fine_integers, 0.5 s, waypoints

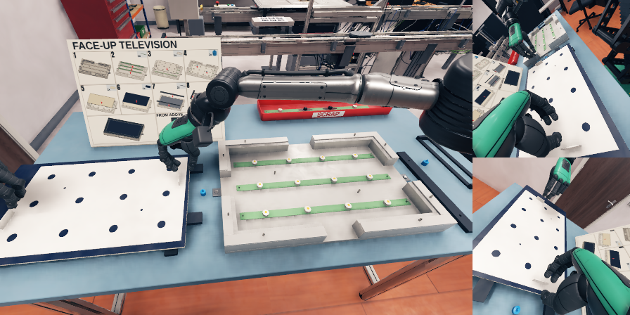R 470 77 81, 0 0 -100, 24 97 0, 19, tips 15 30 124, 24 64 125, 6 64 126, -10 40 66, -22 39 60. L 403 426 80, 0 -1 -100, -24 97 -1, 19, tips 15 -30 124, 24 -64 125, 6 -64 125, -10 -40 66, -21 -39 60. Base. Head -6 40. Camera 131 -9 446, 69 -8 -72, -10 -99 1
46991,7655,8084,3714,31156,34,1949,1492,2972,12431,2350,6446,12545,627,6396,12552,-997,4006,6639,-2157,3894,5986,40312,42632,8033,-3721,31168,-97,1919,1530,-2981,12395,2383,-6386,12507,586,-6415,12493,-962,-4027,6604,-2128,-3877,5996,0,0,0,-1056,6940

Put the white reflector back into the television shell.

47742,9502,6846,118,31387,19,1938,1497,2904,12438,2349,6481,12553,625,6388,12555,-1059,4018,6602,-2111,3893,5933,39887,45475,6801,-195,31450,21,1896,1544,-3053,12392,2383,-6322,12479,585,-6429,12498,-963,-4028,6609,-2148,-3880,5962,-4,10,-1,-1039,6913
